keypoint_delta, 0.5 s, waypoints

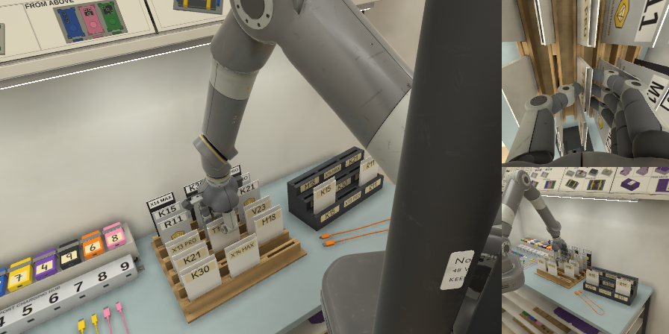R -149 602 684, -12 97 19, -50 -22 84, 12, tips 0 -19 176, 30 17 178, 0 17 178, -30 17 178. Camera 735, -6 53 85, 99 11 0

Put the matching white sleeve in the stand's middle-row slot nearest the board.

R500500500494497510506502490t500502500i500491500m500490500r500491500
